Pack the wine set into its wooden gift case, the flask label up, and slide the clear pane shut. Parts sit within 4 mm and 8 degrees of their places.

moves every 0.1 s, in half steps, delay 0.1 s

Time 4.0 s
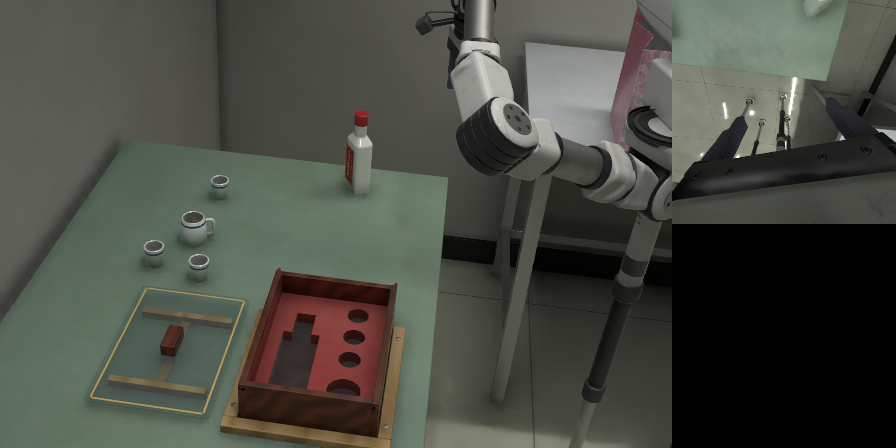C535 R565687616500600501480499598110e563656529

hold
B502502497
B507508490
B513516479
B520524468
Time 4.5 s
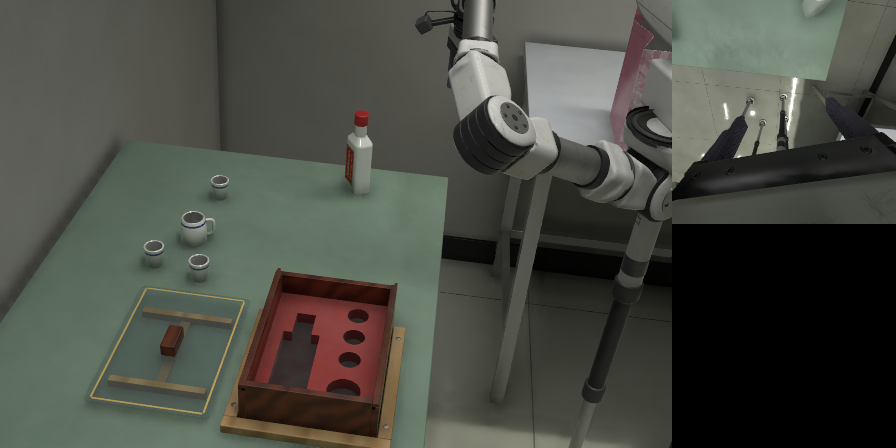C535 R564687616500600501483499598110e560656529

B526530460
B531535454
B534538449
B535539447
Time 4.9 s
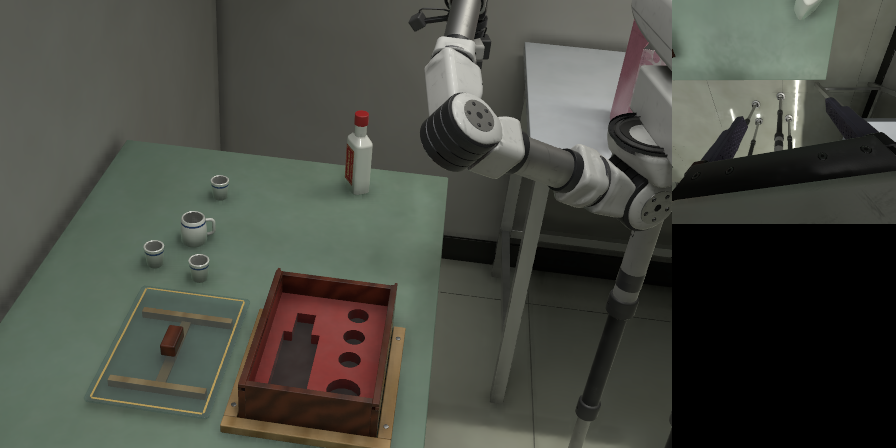C535 R561687617500600501495499600110e546656531

B534539448
B531536452
B527532457
B523526464
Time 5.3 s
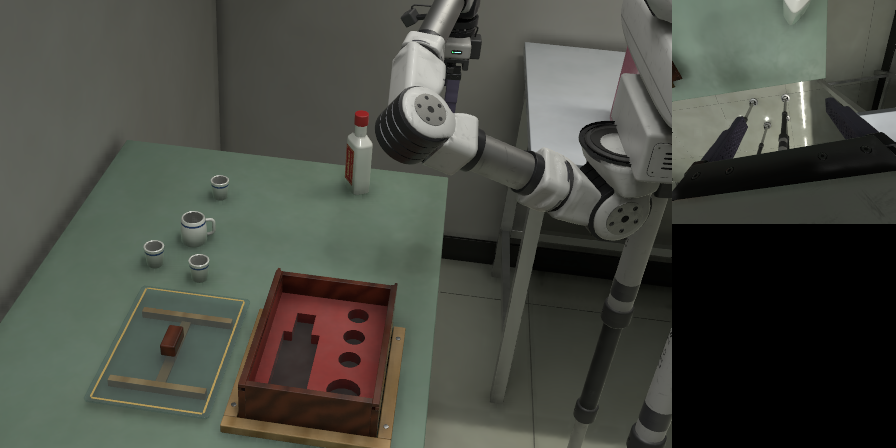C535 R558687618501600501509499600110e531656536

B517519474
B510511485
hold
hold
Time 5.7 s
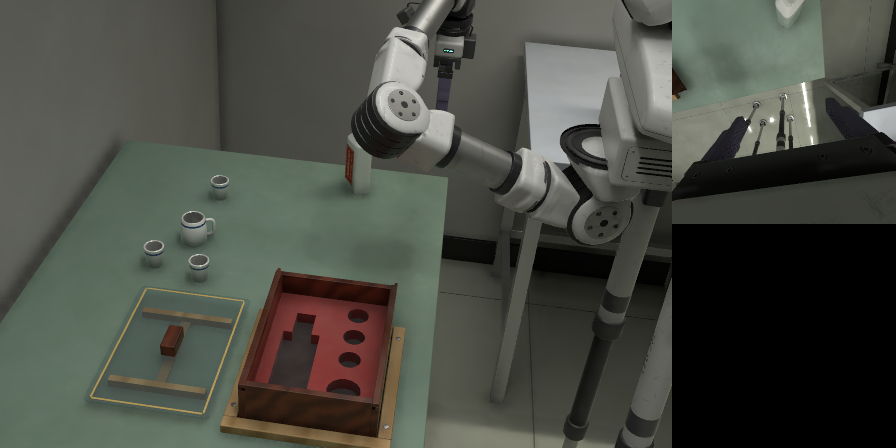C535 R556687619501600501514499599110e525656538

hold
hold
hold
R492500499499498496472
R480502501498494490500
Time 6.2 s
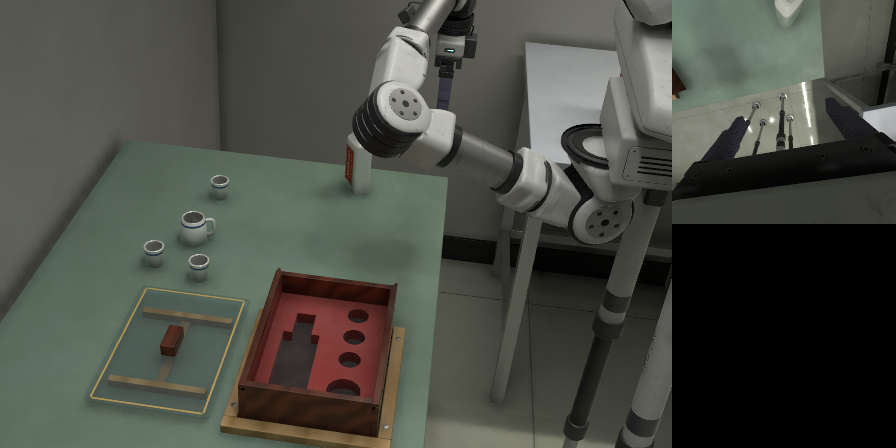C535 R557687619501600501514499599110e525657538

R462506502499490480500
R448506503498486474500
R440508502497484470500e489530486
R437510501499484470500e499512480
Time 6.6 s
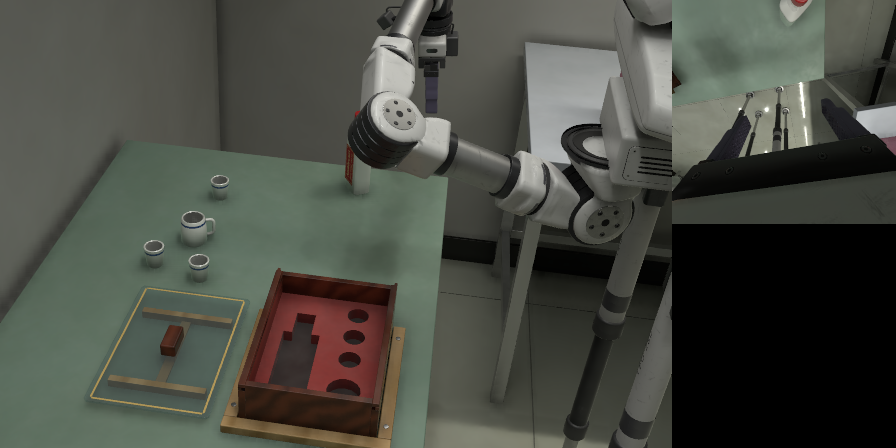C535 R550688620513599500508499600092e524661537

R435510501501484467500e497514482
R433510501501482467500e493524493
R436514503501482467500e495518495
R436518503503482469500e495516497
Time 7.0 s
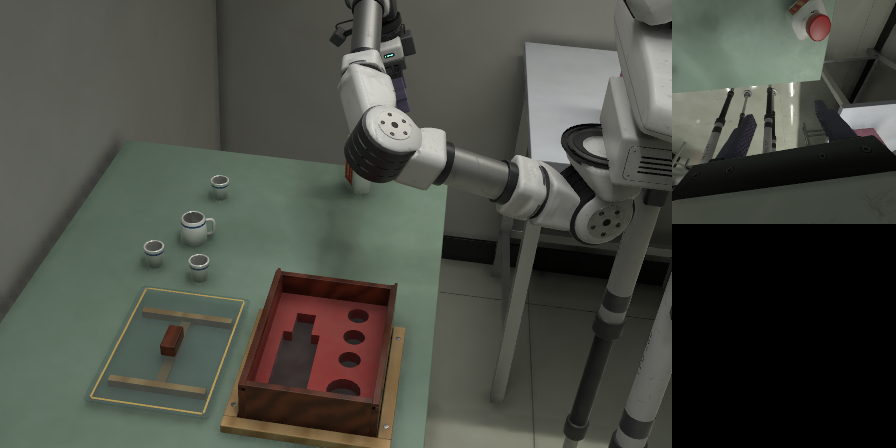C535 R535690621538593503494500600082e522666534

R436516503505484469500e492526501
R436518503505484469500
R436524503505482469500
R436528505507482468500
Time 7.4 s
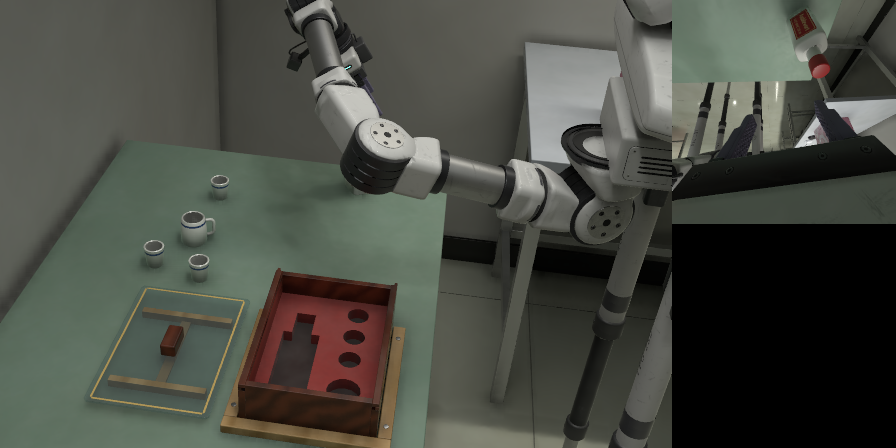C535 R523693621555583509484500599082e521671534

R436536505509484468500
R436544503509484470500
R440556504509482470500
R446564505509482470500
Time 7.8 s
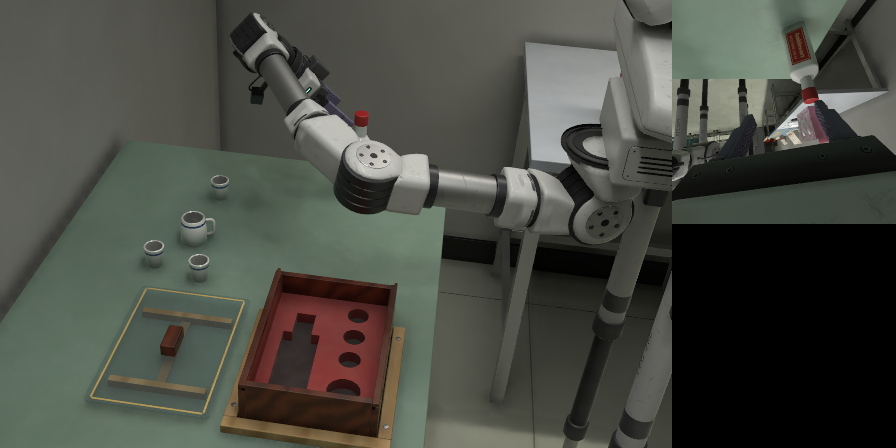C535 R509700622570568521472500596082e518682538

R466574512510486474500
R489574518509488480500
R512560520504492489500
R521542515501496496500
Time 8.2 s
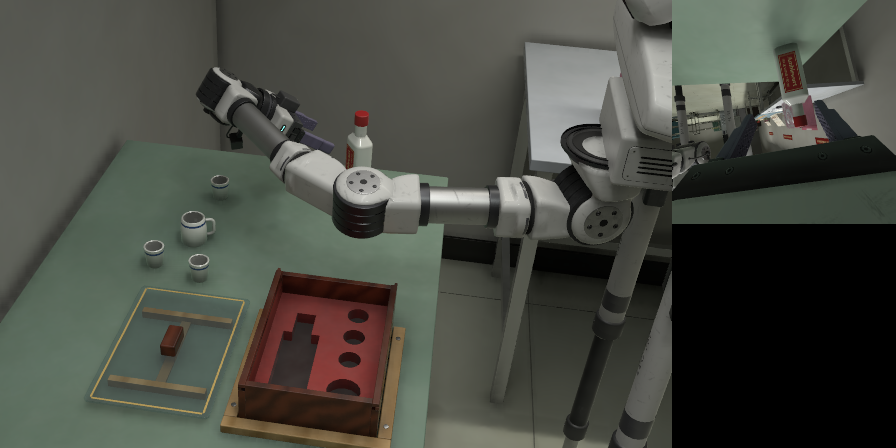C535 R502716625579551534461500592082e518698540

R520522509e501512492
R509510505e501500494
R502502502
hold
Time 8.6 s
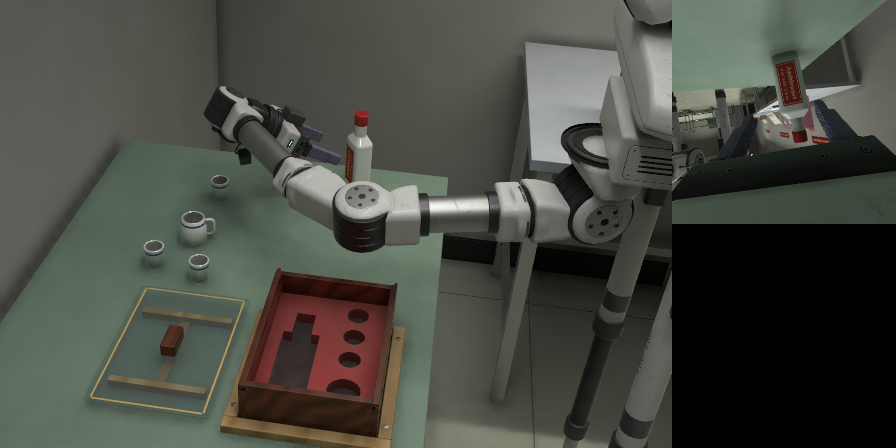C535 R505720627579550534460500592082e518700539

R500500500
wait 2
R509504507
R519506515
R529512528
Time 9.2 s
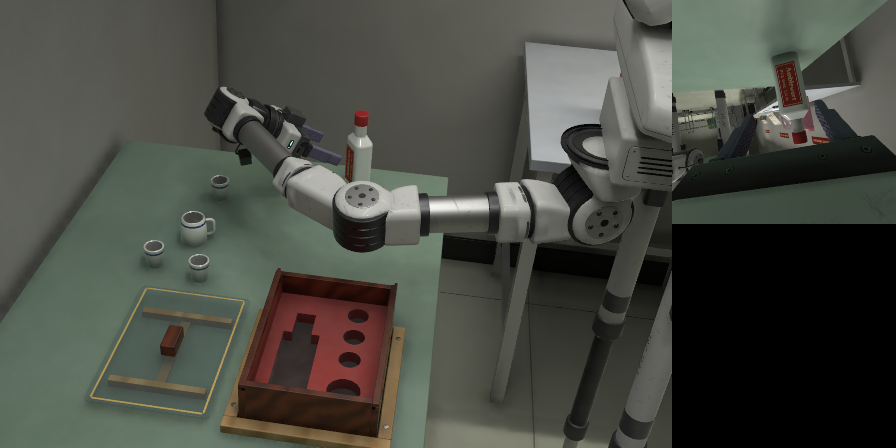C535 R506721628579550534460500592082e518700538

R537516536502498500500
R543520535
R541520527
R534518519
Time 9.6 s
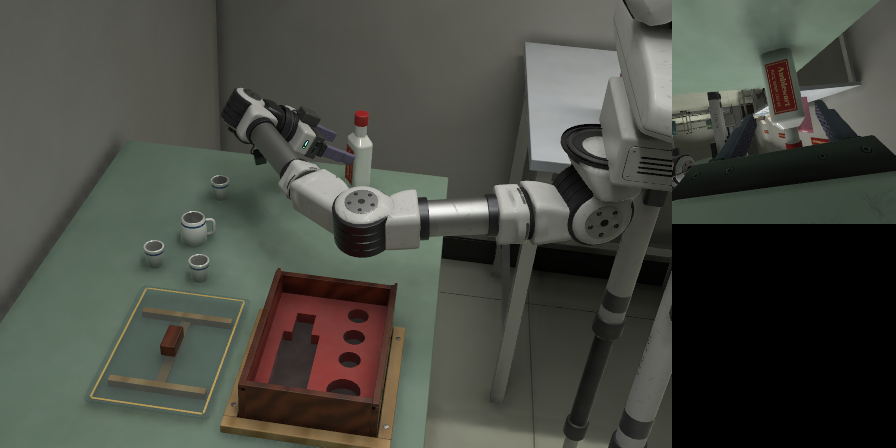C535 R514724634579550535459500591082e518704539

R524516512
R513508506
hold
R500500500
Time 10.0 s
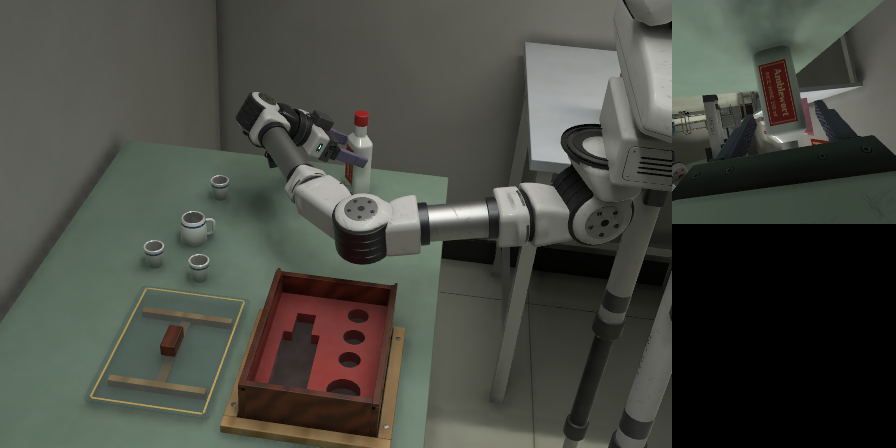C535 R518727636579550535459500591082e519705538

R500500500500500500464
hold
hold
hold
hold
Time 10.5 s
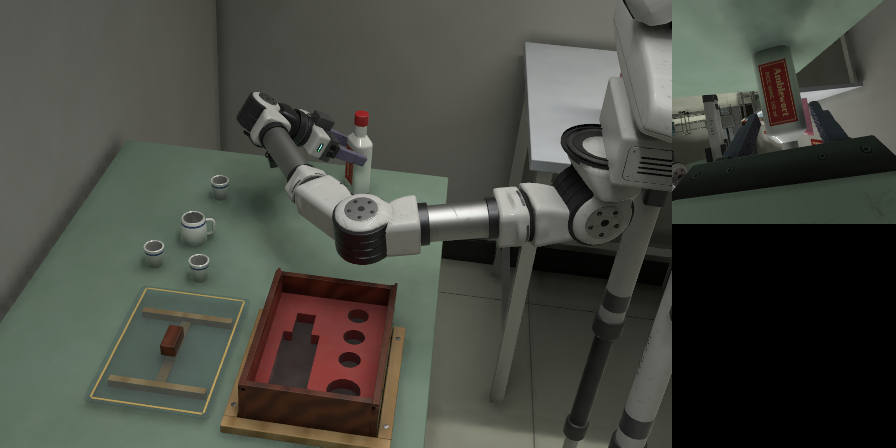C535 R518726636579550535459500591056e519705538

hold
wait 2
R498484500
R498464498
R499428496500500502500
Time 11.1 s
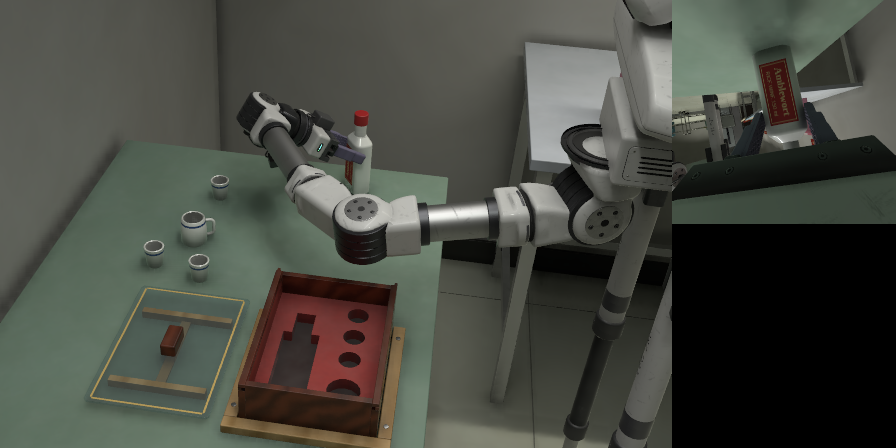C535 R518725636579550535459500591055e518704538

R498404486499498504500e496440489
R494398465495492509500
R490412441492486515500
R486438419488482522500
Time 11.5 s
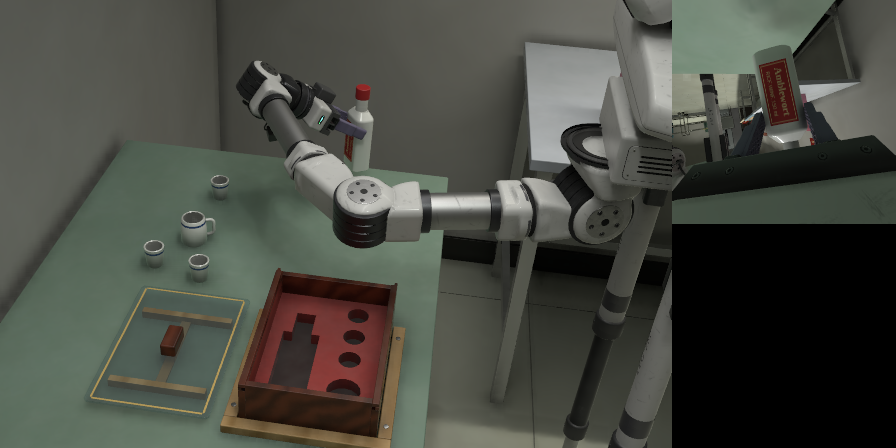C535 R517707632575555537456500590055e518691531

R484462407484480525500
R483480401484478527500
R481490400482478525500e542452402
R481492400480478526500e547450409
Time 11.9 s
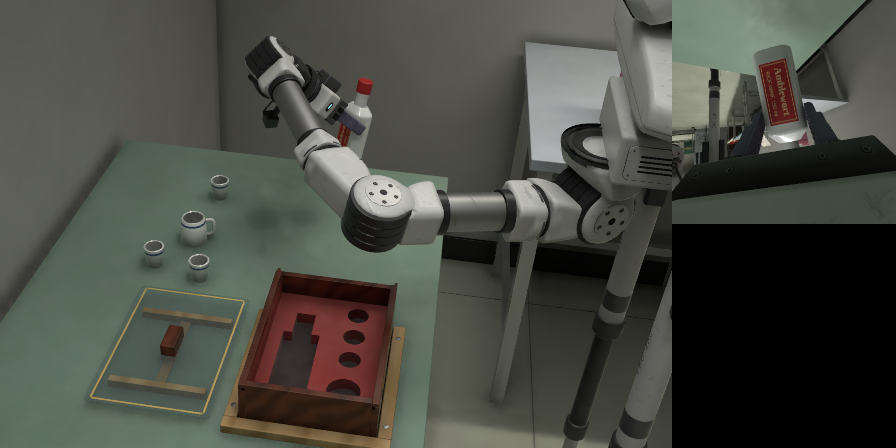C535 R514700613557572540443499582055e525681511

R483492399480478524500e551448418
R485492401480478524500
R483492399477478522500
R483494401475478522500
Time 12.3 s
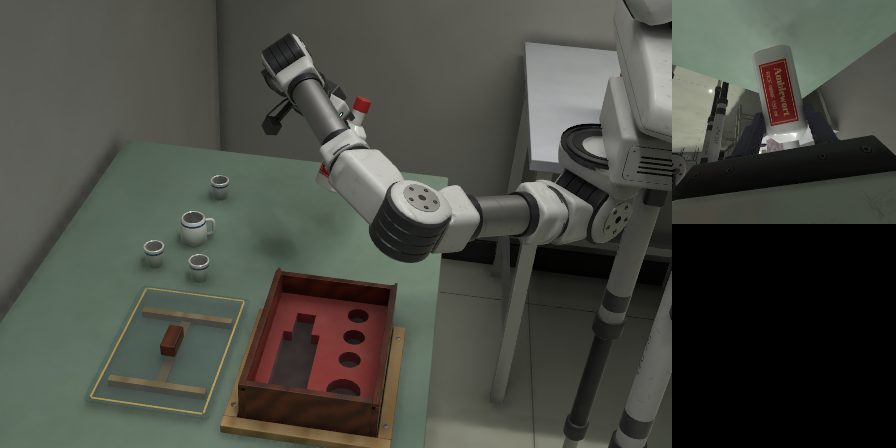C535 R510699592537586536431499572055e536671494

R483494401475478520500
R485496401475478520500
R483498399475478518500e562456457
R483502399473478519500
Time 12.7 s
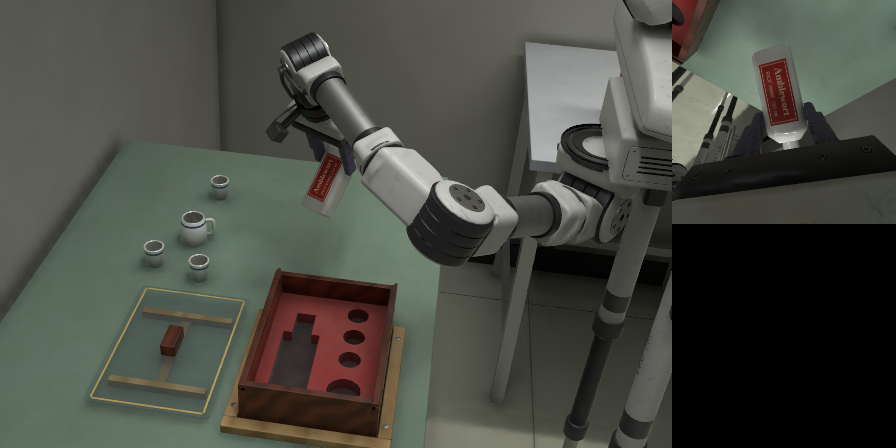C535 R507699572518595525420500560055e548663484

R483504401472478517500
R485508401470478515500
R483510401470476515500
R485514401470476513500e534500476
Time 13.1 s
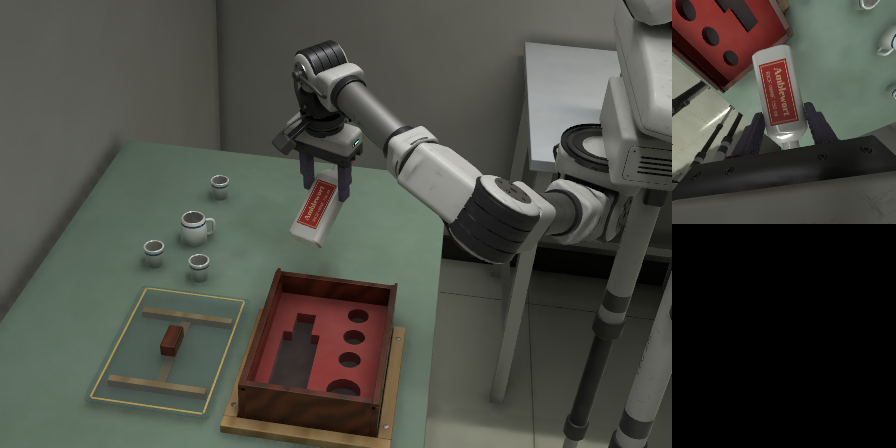C535 R503700554505599509413500549055e557657479

R485518401470478513500e529508477
R483526401469478511500
R483530401469478509500
R484534403469478507500
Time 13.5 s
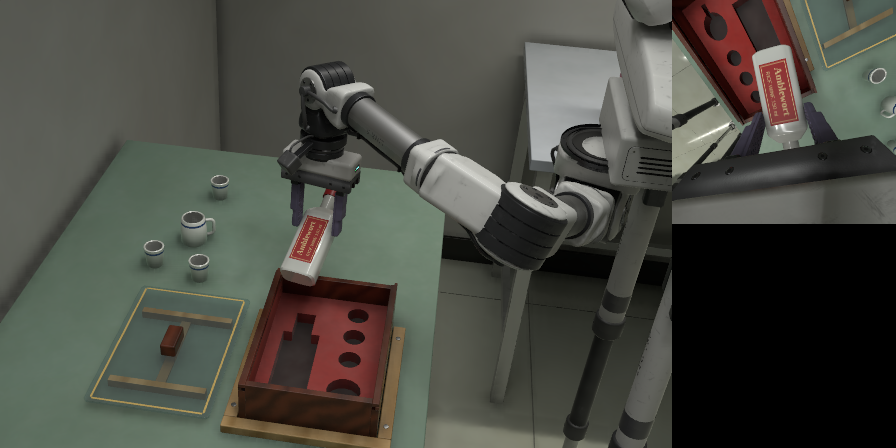C535 R499705531495599485405500531055e565656474

R484540405469478507500
R486552415471480507500
R489562433476484504500
R493560459484490503500
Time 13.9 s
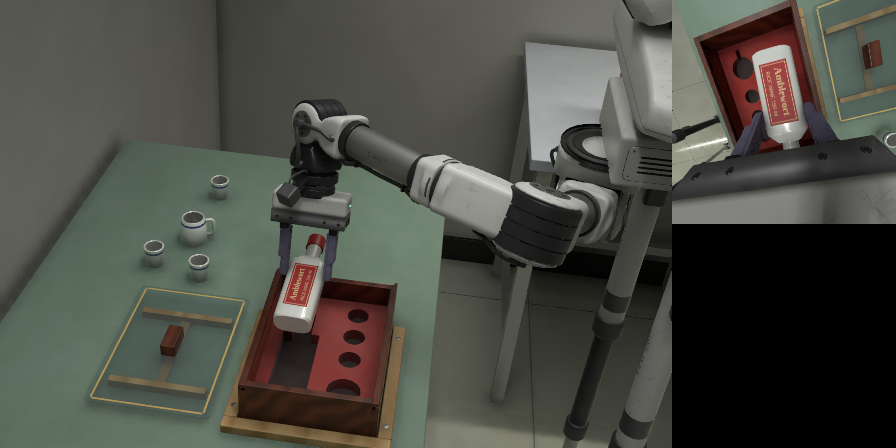C535 R496715512494593465401500517055e567656473

R497552480
R499532496
R500514500
R500502502498500500500
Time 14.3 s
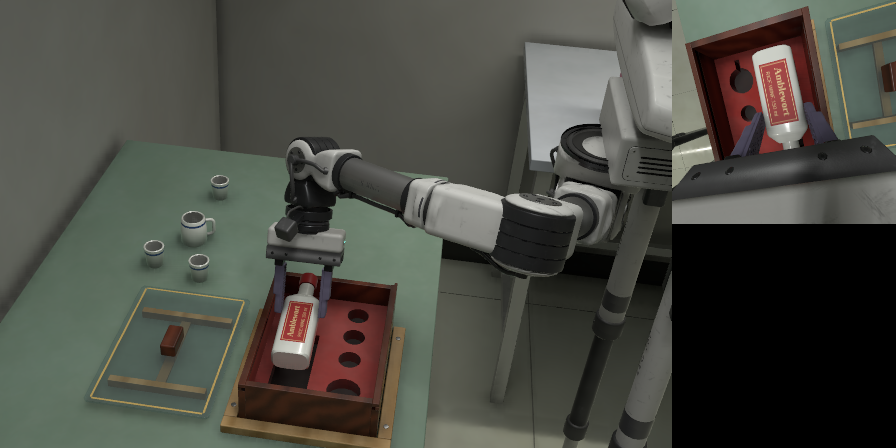C535 R495725508495592460401500514055e566659472

hold
hold
hold
hold
R496514499498500502500
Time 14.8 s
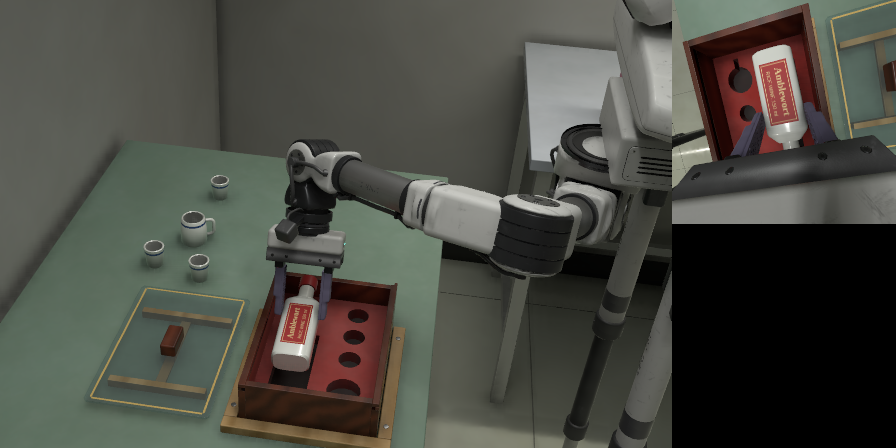C535 R495725508495591460401500514055e566659472

R493530497498502502500
R496534499
R498528500
R500524500
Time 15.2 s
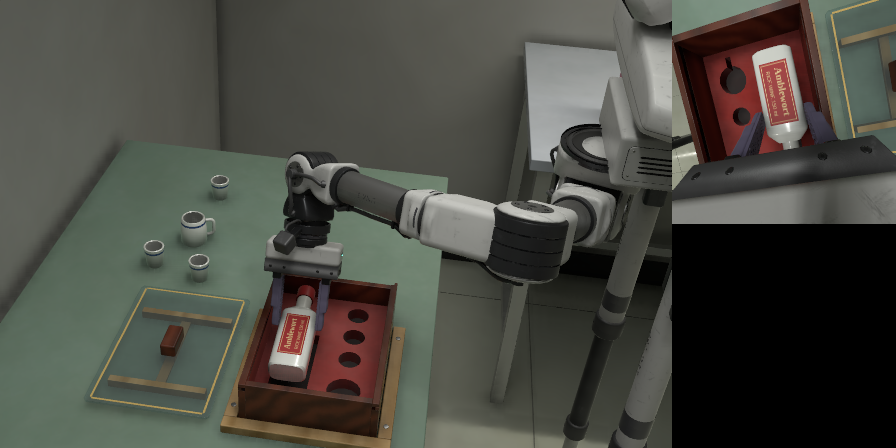C535 R494731508493591460401499515055e564661472

R500524498
R499522496498500502500
R499520496496500501500
R500520498490500502500
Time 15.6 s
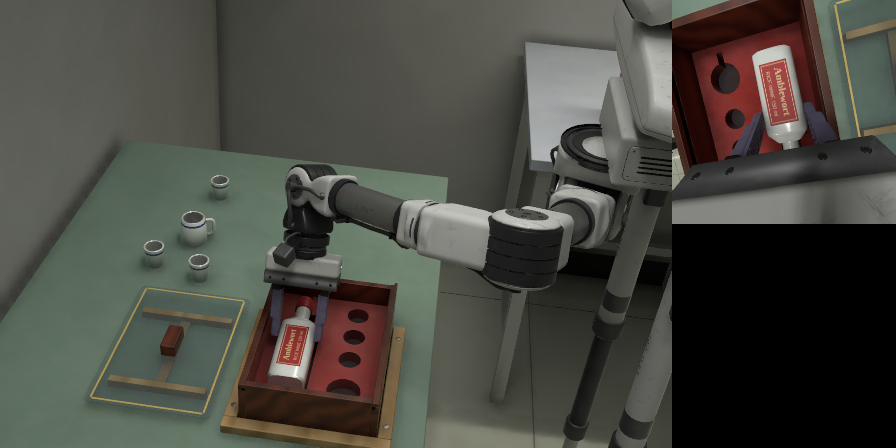C535 R494736507493591459401499515055e563664472

R500520500486500502500
R500516502486500502500
R500510502490500502500
hold
